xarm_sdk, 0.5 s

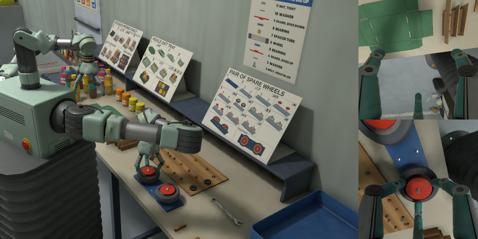R 318 -296 60, 0 0 -100, -28 96 0, 61, tips 0 -39 147, 34 19 146, -33 19 146. L 478 192 250, 0 0 -100, 0 -100 0, 142, tips 0 82 147, 71 -41 147, -71 -41 147. Base. Camera -640 -1026 923, 76 46 -46, 54 -84 4
right.set_servo_cartesian([317.9, -296.3, 60.2, 179.9, -0.1, -164.0])
right.set_gripper_position(367)
right.move_thumb(0.0, -38.7, 146.5)
right.move_index(33.8, 19.5, 146.3)
right.move_middle(-33.3, 19.2, 146.3)
left.set_servo_cartesian([478.4, 191.9, 249.7, -179.9, 0.1, 0.0])
left.set_gripper_position(850)
left.move_thumb(0.0, 82.0, 146.6)
left.move_index(71.1, -41.0, 146.5)
left.move_middle(-71.1, -41.0, 146.5)
base.move(0.0, 0.0, 0.0)

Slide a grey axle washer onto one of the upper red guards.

right.set_servo_cartesian([317.4, -296.0, 81.0, 179.9, 0.0, -164.0])
right.set_gripper_position(388)
right.move_thumb(0.0, -40.7, 146.6)
right.move_index(34.6, 20.1, 146.3)
right.move_middle(-35.3, 20.2, 146.3)
left.set_servo_cartesian([478.2, 192.0, 249.8, -179.9, 0.1, 0.0])
base.move(0.0, -0.1, 0.0)
